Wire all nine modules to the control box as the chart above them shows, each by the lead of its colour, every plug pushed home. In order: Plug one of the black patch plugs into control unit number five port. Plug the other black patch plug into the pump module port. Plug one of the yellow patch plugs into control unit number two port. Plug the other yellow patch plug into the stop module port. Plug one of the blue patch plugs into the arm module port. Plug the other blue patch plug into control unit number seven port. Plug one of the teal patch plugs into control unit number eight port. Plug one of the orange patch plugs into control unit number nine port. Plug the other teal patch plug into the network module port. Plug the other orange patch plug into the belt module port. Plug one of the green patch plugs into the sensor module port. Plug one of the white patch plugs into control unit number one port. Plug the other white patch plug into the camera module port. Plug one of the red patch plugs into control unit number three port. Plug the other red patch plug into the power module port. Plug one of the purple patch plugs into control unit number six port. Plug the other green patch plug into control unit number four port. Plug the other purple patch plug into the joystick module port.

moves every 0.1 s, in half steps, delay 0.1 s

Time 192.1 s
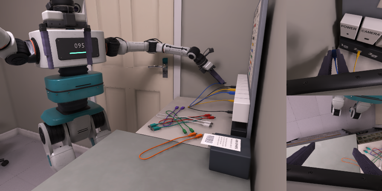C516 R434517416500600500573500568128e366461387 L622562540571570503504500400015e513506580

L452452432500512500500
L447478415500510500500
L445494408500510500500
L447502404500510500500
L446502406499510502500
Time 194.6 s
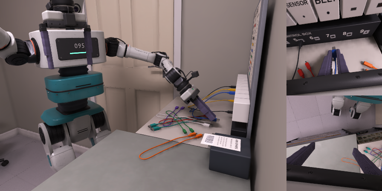C516 R434517416500600500573500568128e366461387 L578586445564570469456500410015e525526541

L543500479
L535498484
L519498491
hold
hold
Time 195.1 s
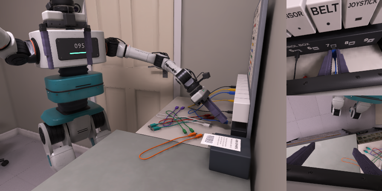C516 R434517416500600500573500568128e366461387 L587587441563570467454500411015e525527534

hold
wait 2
L503500499
L505502498
L506500496
L509500495
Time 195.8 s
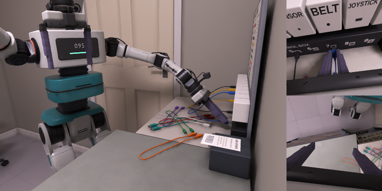C516 R434517416500600500573500568128e366461387 L587587440563570467454500411015e525527534

L510500496
L510500496
L513500495
L516500494
L514500493
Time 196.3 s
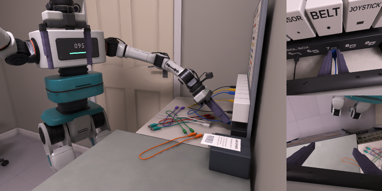C516 R434517416500600500573500568128e366461387 L589587439563571467454500411015e525527532

L518500492
L521500491
hold
L503502499500500500500
L503502499499500497500
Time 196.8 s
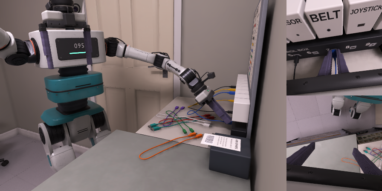C516 R434517416500600500573500568128e366461387 L590587439562571468454500411015e525527531

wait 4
L500502500
hold
hold
hold
L500502500500500500510
hold
hold
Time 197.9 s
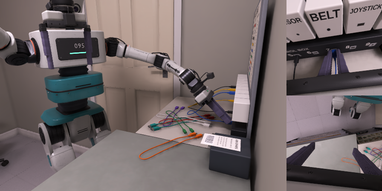C516 R434517416500600500573500568128e366461387 L590587439563570467454500411015e525528531

hold
hold
hold
hold
R514510508504508500497 L487480505
R530520517510518498500 L472462514
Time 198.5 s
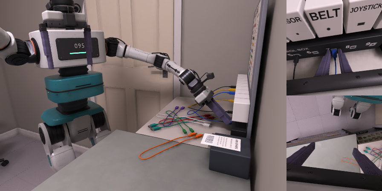C516 R435517416500600501574499567128e366461387 L590587439563570468454500411025e525528531

R542526524512524496491 L464460524501504503500
R547530528515528495489 L457468530501510503500
R550532530516530494500 L444472540501518503500
R553532529516532494495e524508499 L431474551503526503500
R553532529516532494500e526508500 L426472558503532503500
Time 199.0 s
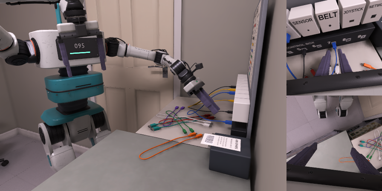C516 R447525423506599513588489545109e373464386 L577577447559571462445500416025e525523545

R553532529516530494495e524512499 L423474561503532503500
R553532529516530494500 L419478559503532503500
R553530529518532494494 L417486558504532506497
R553530529518532494500 L415498558504532506500
R554532527516530494495 L412514554505532504500
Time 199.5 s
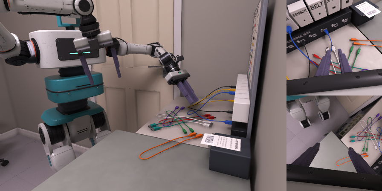C516 R462534431516596525597480514098e381467386 L556570464543574448423500436024e519512571

R554532527516530494500 L412528550507530505500
R554530527516532494495e524510504 L413538548507528505496
R554532527516532494500e526506506 L413542546507528505500
R554530527516530494494 L414542544507528503500
R555530525516530494500 L417542543506526502500
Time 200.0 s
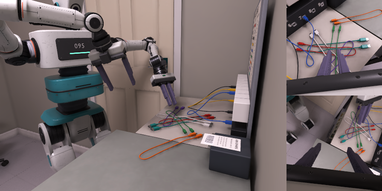C516 R477543438529590532595476482082e389471386 L532579478526578443409501460018e508503586

R555532525516532494495 L419542542505524504496
R555530525516532494500 L433534535505520504500
R553530524516530494495 L452524526503516503500
R553530524516530494500 L475514513e491502507
R555530525516532494495 L492504503502502501500e497508503
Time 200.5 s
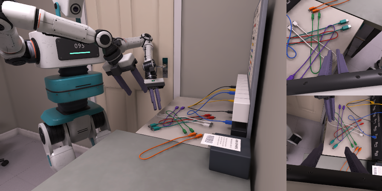C516 R492552445544583535584476451072e398474389 L514588487513581442403500477014e503496591

R555530523515532495500 L500500500e502504496
R554530522515530495494e544486540
R554530522516530494500e547478552
R555530523516532494495e553466570
R554532522516532494500e562454602
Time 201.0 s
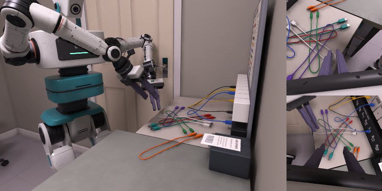C516 R508561452557576532564482425056e410472399 L514588487513581443403500478014e502497592

R551528519515530495500
R530514511508518497500
R511502500e513486536
hold
hold
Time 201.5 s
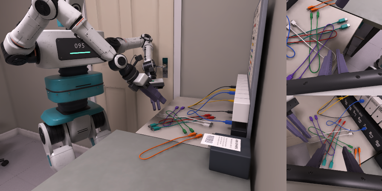C516 R516565455565571528550488414056e422465419 L514588488513581443403500478014e502497592

R500500500500500500500e498502495
Re499504493
R500500500
hold
Re500502496
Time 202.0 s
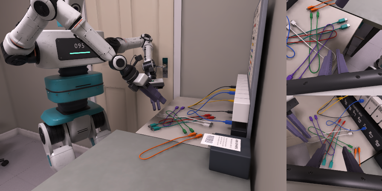C516 R516565455565571528550488414056e421465418 L514588487513581443403500478014e502497592

hold
Re500502496
hold
Re500502496
Re500502496
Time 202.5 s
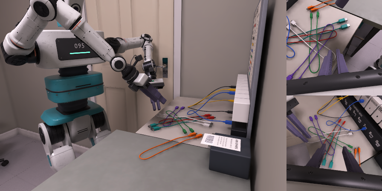C516 R516565455565571528550488414056e421466418 L514588487513581443403500478014e502497592

Re498502495
Re499504493
Re499504493
Re498506490
Re498506488
Re496508488
R502502501500502500495e501512483
R522512509505512498500e507544468
R544526519512526496490e519584456
R558542522516538498500e528616453
R560558518518544503492
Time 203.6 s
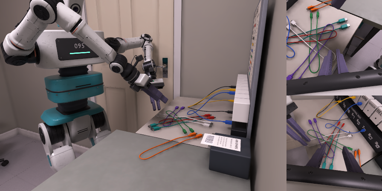C516 R520564457568567528547489412051e422469416 L514588487513581443403500478014e502497592

R546566515517540507500
R529540514510524502500
R518508508506512496500
hold
hold
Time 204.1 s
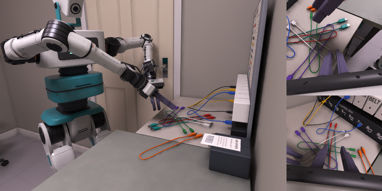C516 R531574461574565517522500402043e428492411 L514588488513581443403500478014e502497592

R500500500500500500500
hold
L500502500
L500516496
L501532492
L503534493
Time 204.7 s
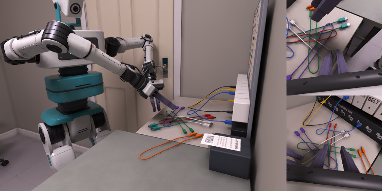C516 R531574461575564517522500402043e428492411 L514591487513581443403500478014e503498591

L501528498
L500514500
L500504500
hold
L500500500500500500486
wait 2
